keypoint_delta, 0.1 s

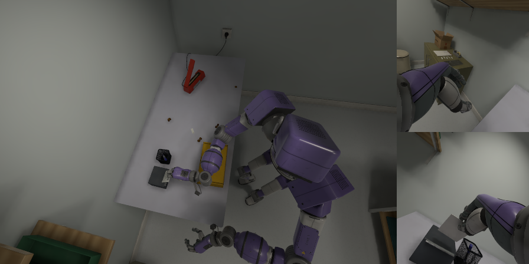R -249 1044 256, -70 70 17, -68 -72 17, 0, tips 15 42 123, 23 54 125, 6 53 125, -10 43 56. L -127 1095 -55, -65 64 41, 53 0 85, 46, tips 15 -16 124, 24 -77 125, 6 -77 125, -10 -40 66. Base. Camera 1972, -7 89 46, 100 8 0

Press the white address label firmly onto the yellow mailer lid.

R500500500500499500500499500t501508497i499496498m500496498r500500500 L500500500502500504498500496t500500500i500500500m500500500r500500499 B500500500
